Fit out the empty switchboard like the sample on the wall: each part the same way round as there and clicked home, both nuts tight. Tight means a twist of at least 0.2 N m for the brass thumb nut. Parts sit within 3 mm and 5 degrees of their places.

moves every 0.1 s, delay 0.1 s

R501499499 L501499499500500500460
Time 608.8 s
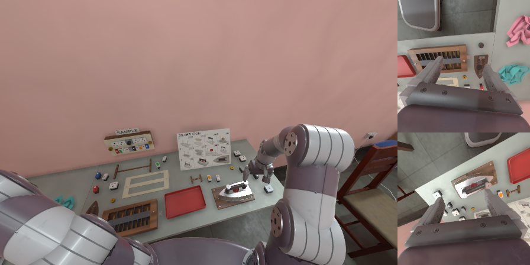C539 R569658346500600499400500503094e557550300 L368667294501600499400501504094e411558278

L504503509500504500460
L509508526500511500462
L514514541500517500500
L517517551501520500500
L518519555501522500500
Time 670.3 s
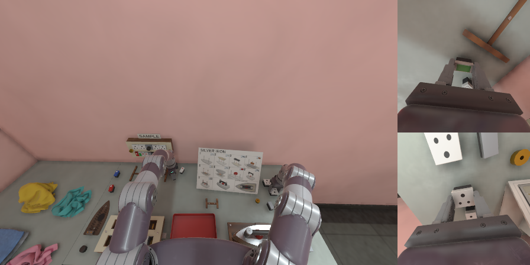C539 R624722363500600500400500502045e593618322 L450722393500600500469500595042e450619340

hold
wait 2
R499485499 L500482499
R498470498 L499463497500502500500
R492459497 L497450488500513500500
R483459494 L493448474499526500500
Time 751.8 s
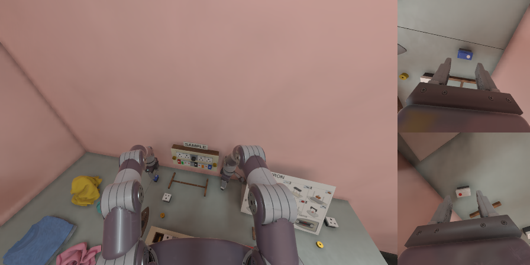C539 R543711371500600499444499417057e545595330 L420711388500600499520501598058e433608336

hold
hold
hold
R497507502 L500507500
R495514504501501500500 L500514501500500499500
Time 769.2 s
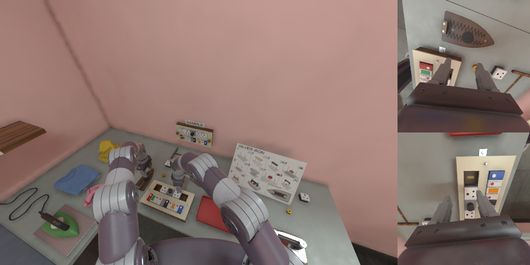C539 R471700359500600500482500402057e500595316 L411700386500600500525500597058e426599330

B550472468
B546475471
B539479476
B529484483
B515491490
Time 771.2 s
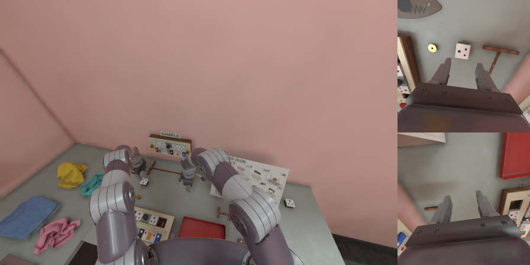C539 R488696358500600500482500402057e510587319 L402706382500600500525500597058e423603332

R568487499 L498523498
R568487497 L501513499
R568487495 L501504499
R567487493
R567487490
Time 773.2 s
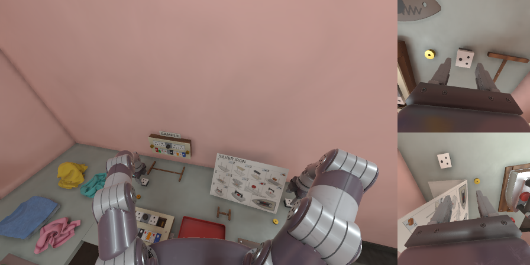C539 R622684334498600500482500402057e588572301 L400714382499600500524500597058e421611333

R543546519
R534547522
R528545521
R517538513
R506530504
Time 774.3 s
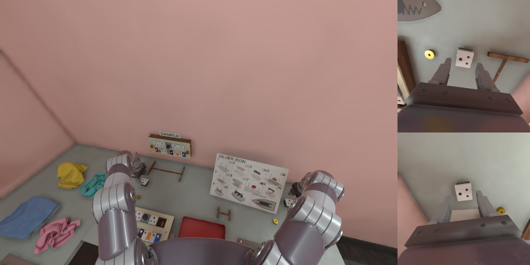C539 R642714344500600500482500402057e604611310 L400714382499600500524500597058e421611333

R498499500 L499499499
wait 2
L499499499
hold
R499500499 L499500499
R499506499500502500500 L500507499500500499500
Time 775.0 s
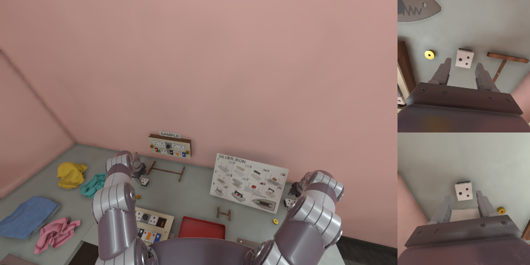C539 R642714344500600500482500402057e603610310 L399714382499600500524500597058e420611333

R498513498500503500500 L500514499
R498516498 L500517499
R499514499500501500500 L500515500
R500511499500501500500 L500511499
R500507499500501499460 L499507499501500500460
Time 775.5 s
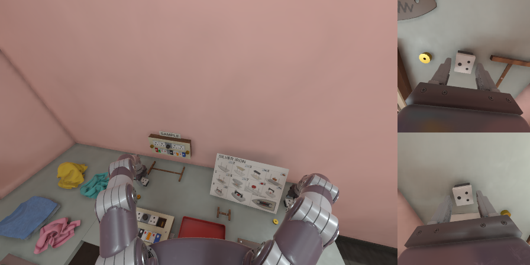C539 R641721344499600500479500402057e604616310 L399721382500600499524500597058e420618333

R499503499500500499460 L499504499501500500460
R499501499500500500460 L500502499500500500460
R499500499500500500490 L500501499500500500490
R499500499500500500490 L500500499500500500490
R499500499500500500490 L500500499500500500490
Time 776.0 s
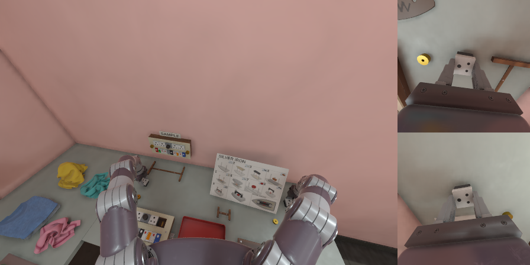C539 R642723344500600500479500402041e604618310 L399723382500600500524500597042e420620334

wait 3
R499482499 L500482499
R499464496 L500465499501498500500
R498456482 L499463500501486500500
R493459464 L499473498500471499500
R479462458 L499480499499460499500
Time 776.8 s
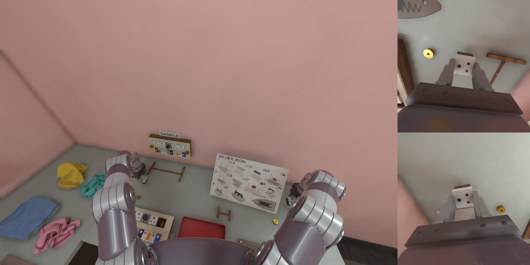C539 R641712341501600500479500402041e603606308 L399713382500600501516499599042e420610333

R464467462 L499485499499454500500
R448478482499500501500 L499488500500452500500
R438489503 L499488500500452500500
R434496515 L500488500500451499500
R434499520 L500488500500452499500
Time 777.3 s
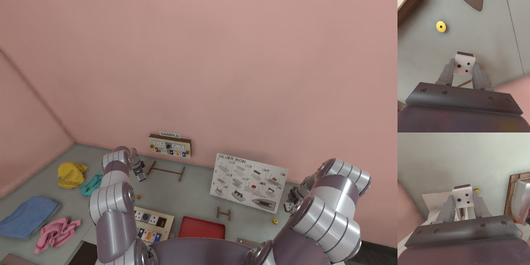C539 R617698330501600500478500402041e589581305 L399704382500600500431500573042e421603332

R434500521 L500489498500459500500
R433500520501500502500 L500491498500469500500
R432500519 L500494499500482500500
R433501518
R432501517 L500499499500499500500
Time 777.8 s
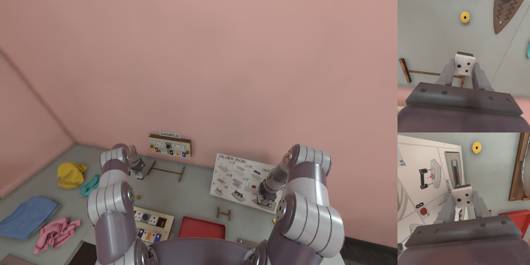C539 R586699340500600499478500402041e573578313 L399700382500600500403500525042e421600332

R433501516
R442500513
R455500510
R475499506
R491499502
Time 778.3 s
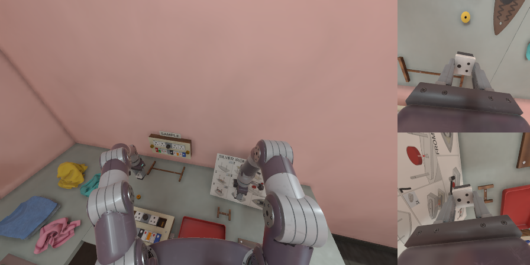C539 R554699348500600500479500402041e552578319 L400700382500600499403500524042e422600331

hold
hold
hold
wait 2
R501500499
hold
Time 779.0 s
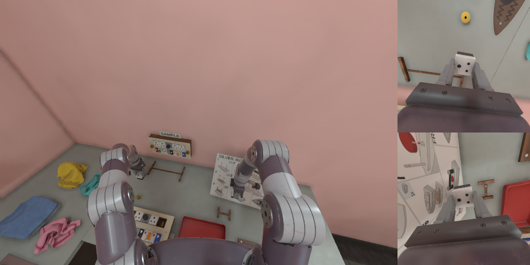C539 R553699348500600500479500402041e551578320 L400700382500600499403500524042e422600332

hold
R501499499
hold
B497502500
B488509500
B476519500
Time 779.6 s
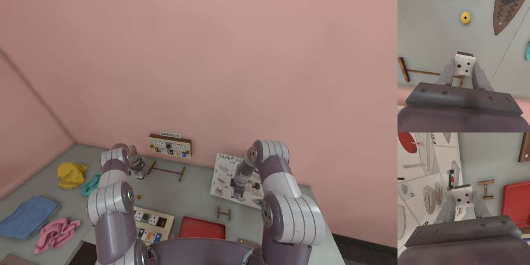C539 R553700348499600500479499402041e551578319 L399700382499600499403500524042e421600331

B466528500
L496498494501500499500 B459533500
R497497497 B455536500
B456534500
B463529500
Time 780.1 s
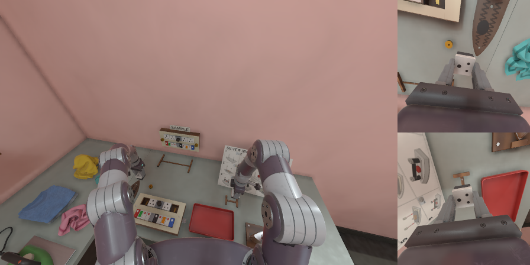C539 R553699348500600500479500402041e554578322 L400700382500600500403500524042e424599334

B473522501
B484513500
hold
hold
hold
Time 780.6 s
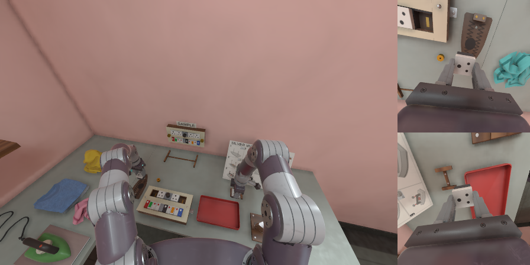C539 R554699349500600500479500402041e553579321 L401700383500600500403500524042e423600333

hold
hold
hold
hold
hold
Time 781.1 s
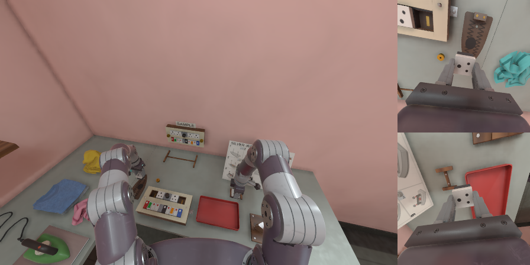C539 R553699348500600500479500402041e552578320 L400700382500600500403500524042e422600332

hold
hold
R482497498 L509496489500486500500
R463496498 L519493480500471500500
R449495498 L526491474500460500500
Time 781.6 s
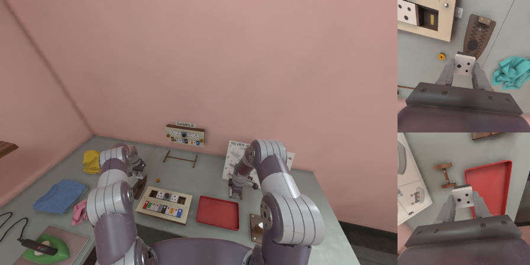C539 R548699348500600500479500402041e549578319 L402699379499600500400499510042e422598331

R442495498 L529492471500456499500
R438494498 L530493470500453499500
R438494498 L529494471500452499500
R438495498 L528496473500453499500
R438495497500500502500 L526500475500454499500
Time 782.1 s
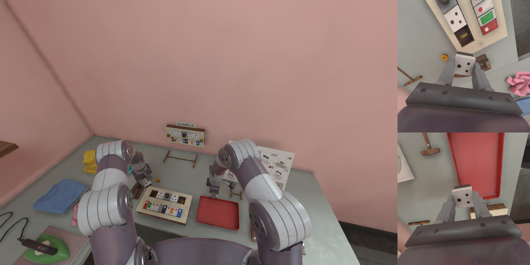C539 R517697348501600500479500402041e529577318 L417696365499600501426500433042e430584325

R438495498 L521506480500457499500
R439496498 L514513486500464500500
R438498498 L508521493500478500500
R440501498 L503524497
R450510498 L501516499501499500500
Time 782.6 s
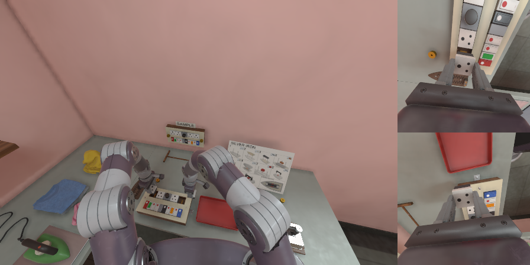C539 R485696347501600500479500402041e510581314 L425703358499600500477499403042e434584325

R462519498
R480524498
R494523499 L501498499500500500500
R500514500
hold
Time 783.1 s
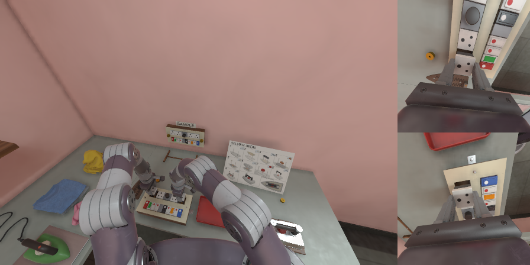C539 R471706347500600499479499402041e500593314 L425706358499600500478500403042e434587326

L501498499
hold
R501500499 L501500499
R501505498 L501505499
R501509498 L501510500499501500500
R501512498 L501512500
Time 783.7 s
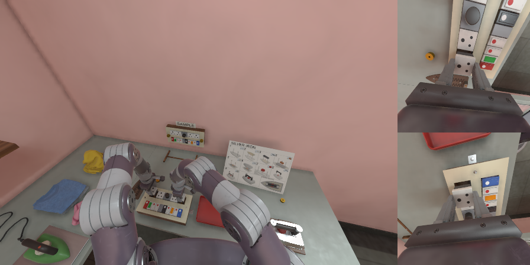C539 R471708347500600500479500402041e499596315 L425708358499600500477500403042e434589327

R501512499501500500500 L500512500
R501512499 L501512499
R501511499 L501511498
R501507499 L501506499
hold
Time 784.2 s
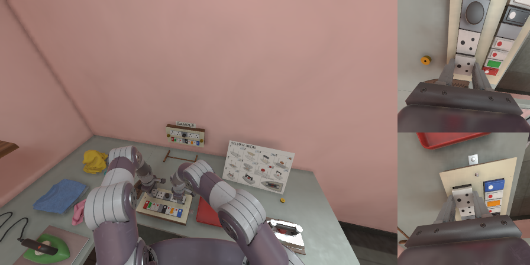C539 R471714347500600501479501402041e498600315 L425714358499600499477499403042e434594328

hold
R501507499 L501507499
R501514499 L501514499
R501516499 L501517499
R501515499 L501515498
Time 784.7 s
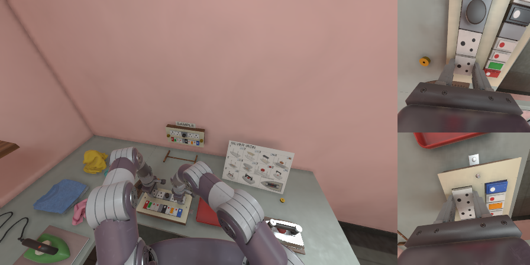C539 R471717347500600501479501402041e498603317 L424717359499600499477499403042e433597330

R501514499 L501516498
R501511499 L501512499
R501506499 L501505498
R501500499 L501499498
R501499499 L501498498
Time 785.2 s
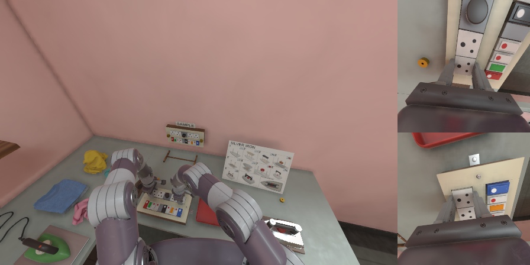C539 R471718348500600501479501402041e497605318 L424718359499600500477500403042e433598331

hold
hold
R501499499500500500510 L501498498500500500510
R501499499500500500508 L501498498500500500508
hold
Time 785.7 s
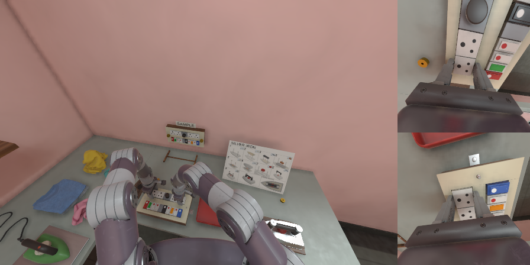C539 R471718347500600500479500402051e498604316 L425718358499600500477500403052e433597329

hold
R501489499 L501490500
R501472499 L501475500
R513464500 L501465507500497500500
R534468502500498500500 L500465523500492500500
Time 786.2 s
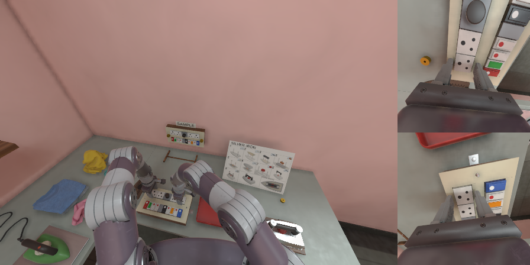C539 R472713346500600500479500402049e499599315 L425713358499600500477500403050e434593328

R553478504500497500491 L499475540500489500491
R563488506500497500500 L498490553500488500500
R567495506500497499500 L497505554500488499500
R567498506499497499500 L497519544501489499500
R568499505499497499500 L498526528501492500500
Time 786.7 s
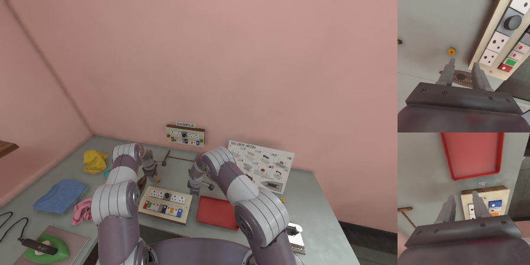C539 R497703349499600501483501401040e515585318 L423704379500600499496499400041e434596333

R569500504500497499500 L500527511501496500500
R569501503 L501521501
R569500503500498499500 L501510499
R569500503500497499500
R569500502500497498500
